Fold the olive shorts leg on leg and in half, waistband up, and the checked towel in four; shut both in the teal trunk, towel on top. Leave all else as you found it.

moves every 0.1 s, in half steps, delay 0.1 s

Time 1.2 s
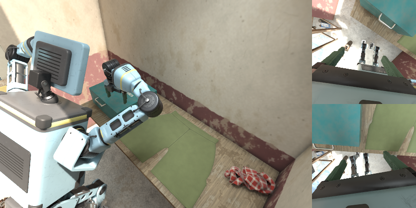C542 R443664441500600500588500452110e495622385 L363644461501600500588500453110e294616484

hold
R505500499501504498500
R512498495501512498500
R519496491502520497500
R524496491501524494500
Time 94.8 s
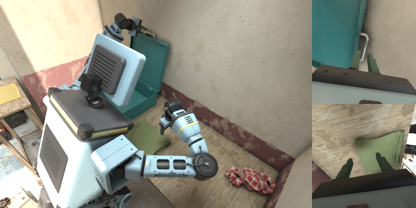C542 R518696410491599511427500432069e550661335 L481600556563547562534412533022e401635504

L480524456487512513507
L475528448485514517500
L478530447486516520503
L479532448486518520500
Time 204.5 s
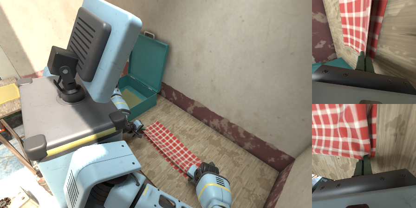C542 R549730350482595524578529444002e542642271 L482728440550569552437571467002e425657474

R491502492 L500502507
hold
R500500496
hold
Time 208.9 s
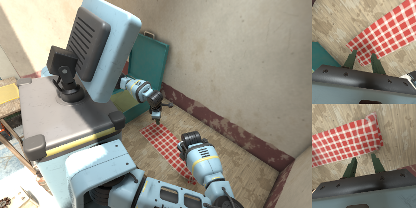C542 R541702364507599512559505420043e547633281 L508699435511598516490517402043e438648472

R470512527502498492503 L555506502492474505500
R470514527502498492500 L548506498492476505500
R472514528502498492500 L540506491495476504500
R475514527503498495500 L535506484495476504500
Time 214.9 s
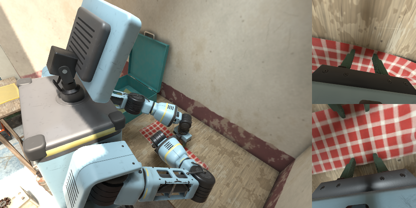C542 R517732390522596517563500423052e540656316 L542731412496600497564500423052e472651420

Le501502494
hold
hold
R500504500500500500493 L499508502500500500493
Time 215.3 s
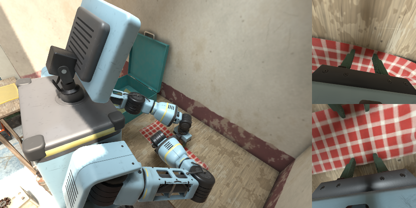C542 R517732390522596517563500423052e540656316 L542731412496600497564500423052e472650419

R500504500500500500490 L499506502500500500490
R500504500500500500494 L499506502499500502490
hold
L498506499500500500500
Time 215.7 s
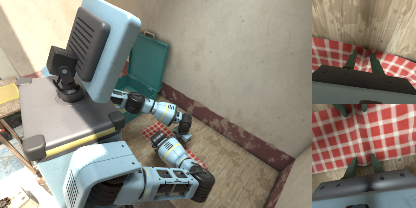C542 R517732390522596517563500423040e540657316 L542731412496600497564500423039e473650419

R503504499499500502494 L498506499500500500495
hold
R501504498500500500500
hold
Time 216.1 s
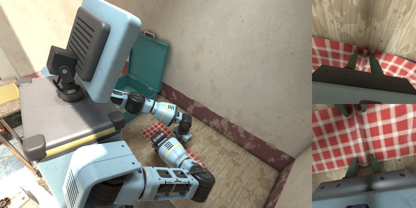C542 R517732390521596517563500423034e540656316 L542731412496600497564500423034e473650419

R502504501500500500494 L499506502500500500493
hold
hold
hold
hold
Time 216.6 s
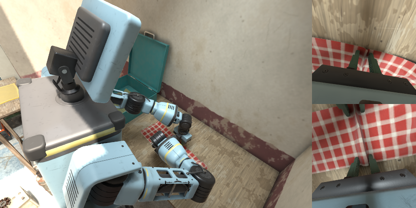C542 R517732390521596517563500423028e540656316 L543731412496600497564500423027e472650420

hold
R501504498500500500493 L497506501500500500494
hold
hold
hold
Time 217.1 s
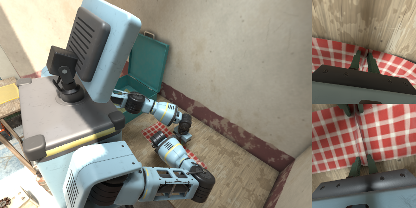C542 R517732390522596518563500423021e540656316 L542731412497600497564500423022e472651420

R500504500500500500494 L499506502499500502494
hold
hold
hold
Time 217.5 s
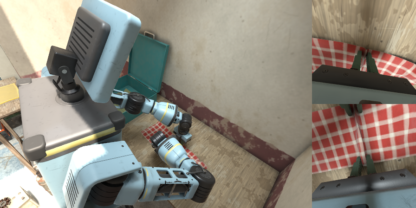C542 R517732390522596518563500423016e540656316 L542731412496600497564500423016e473650419

R501504498500500500496 L498506499500500500495
hold
hold
hold
R501504498499500502493 L498506499500500500494
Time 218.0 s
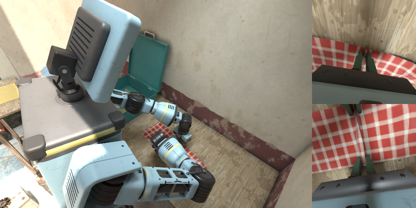C542 R517732391522596518563500423014e540656316 L542731412496600497564500423012e472650420

R501504498499500502493 L498506499500500500494
R503504499500500500494 L499506502
R501504498500500500494
R501504498498500499494
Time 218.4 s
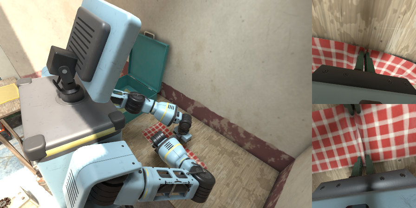C542 R517732391521596518564500423012e540656316 L543731412496600497564500423005e472650420

L499506502499500502490
hold
hold
hold
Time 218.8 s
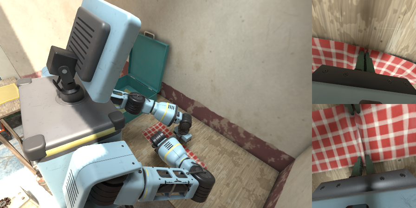C542 R517732390522596518564500423011e540656316 L543731412496600496564500423004e473650419

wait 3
R501502498 L497504501
R501500498 L497502501
R503496499 L499498502
R500494500 L499496502
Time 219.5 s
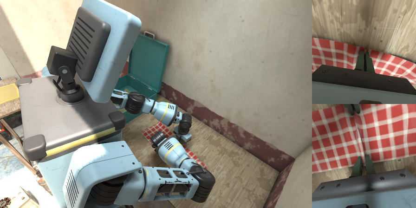C542 R517732390522596517564500423011e541656316 L542731412496600496564500423004e472650420

R500492500 L498494499
R500494500 L498494499
hold
hold
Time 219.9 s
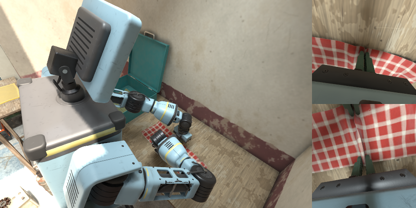C542 R517730390522596517564500423011e541656316 L542730412496600496564500423004e472650422

hold
hold
R498500499
hold
R498502499 L499502497
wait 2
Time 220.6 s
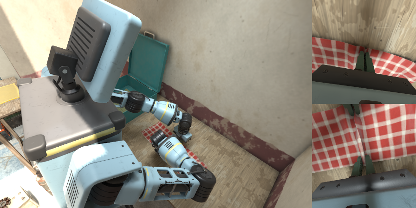C542 R517730390522596517564500423011e541656316 L542730412496600496564500423004e472650422

hold
R500500500500500500511
hold
hold
hold
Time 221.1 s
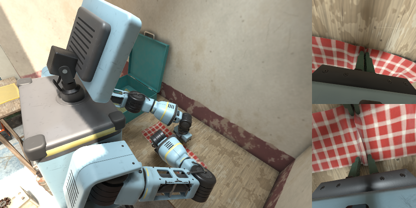C542 R517730390522596517564500423022e541656316 L542730412496600496564500423004e472650422

R501500498500500500510
R502500497
R502502497
R505506496
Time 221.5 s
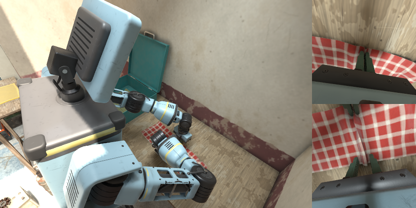C542 R517730390522596517564500423032e541656316 L542730412496600496564500423004e472650422

R504508498
R501510498
R498508499
R500506500
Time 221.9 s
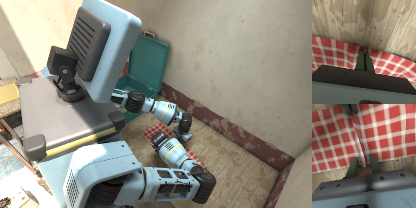C542 R517732389522596517564500423032e541656315 L542730412496600496564500423004e472650422

hold
R498504499500500500493
hold
hold
hold
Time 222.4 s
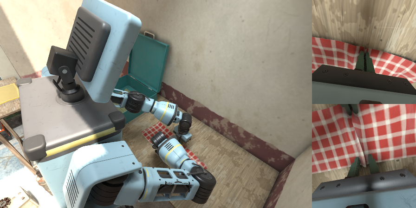C542 R517732389522596518564500423026e541656315 L542730411496600496564500423004e472650421

R501504498499500502494
hold
hold
hold
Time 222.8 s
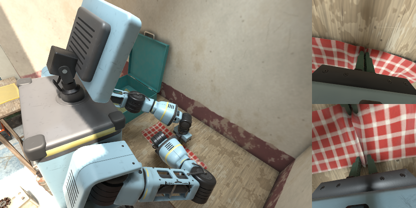C542 R517732389521596517564500423020e541656315 L542730411496600496564500423004e472650421

R501504498500500500493
hold
hold
hold
R501504498500502500493
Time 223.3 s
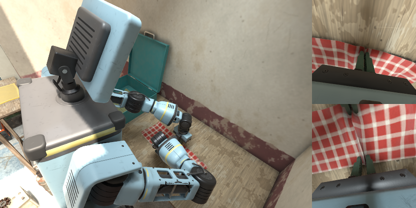C542 R517732389521596518564500423014e541656315 L542730412496600496564500423004e472650421

R501504498500502500493
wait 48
R501502498
hold
hold
hold
R500488500 L499486502
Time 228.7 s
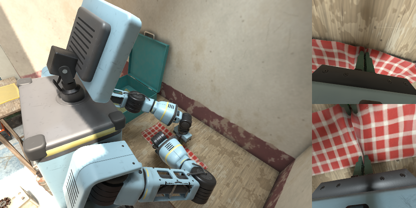C542 R517732389521596518563500422005e541656315 L542730412496600496564500423004e472650422

R500476500 L499472502
R500468500 L499464502
R498468499 L498466499500500500500
R500464500 L501462498
